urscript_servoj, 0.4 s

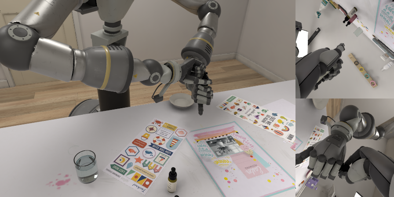R joints 49 70 -74 122 60 6 -81, 515 -140 973, 93 27 -26, -27 96 1, 0, tips 13 33 103, 14 44 103, 6 37 58, -8 34 53, -18 33 48. L joints 77 9 -124 89 -58 -58 47, 559 -153 916, 98 -20 6, 21 98 -5, 0, tips 45 -84 65, 20 -39 47, 4 -34 58, -10 -32 57, -24 -38 62. Torso joints 261. Camera 635 -760 1293, -40 74 -54, 88 48 0
servoj([0.8470, 1.2236, -1.2845, 2.1270, 1.0409, 0.1010, -1.4114]) # right
rq_move(255) # right
set_thumb([0.013, 0.033, 0.103]) # right
set_index([0.014, 0.044, 0.103]) # right
set_middle([0.006, 0.037, 0.058]) # right
set_ring([-0.008, 0.034, 0.053]) # right
set_little([-0.018, 0.033, 0.048]) # right
servoj([1.3486, 0.1620, -2.1615, 1.5548, -1.0202, -1.0154, 0.8138]) # left
rq_move(255) # left
set_thumb([0.045, -0.084, 0.065]) # left
set_index([0.020, -0.039, 0.047]) # left
set_middle([0.004, -0.034, 0.058]) # left
set_ring([-0.010, -0.032, 0.057]) # left
set_little([-0.024, -0.038, 0.062]) # left
set_torso([0.261])

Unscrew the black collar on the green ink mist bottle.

servoj([0.9740, 1.2293, -1.4272, 2.1118, 0.9668, 0.1439, -1.3205]) # right
set_thumb([0.018, 0.066, 0.081]) # right
set_index([0.020, 0.015, 0.084]) # right
set_middle([0.006, 0.037, 0.054]) # right
set_ring([-0.008, 0.034, 0.051]) # right
set_little([-0.018, 0.033, 0.045]) # right
servoj([1.3594, 0.1685, -2.1683, 1.5498, -1.0542, -0.9893, 0.8578]) # left
set_thumb([0.046, -0.084, 0.065]) # left
set_index([0.020, -0.041, 0.047]) # left
set_middle([0.004, -0.035, 0.056]) # left
set_ring([-0.010, -0.033, 0.055]) # left
set_little([-0.024, -0.038, 0.060]) # left
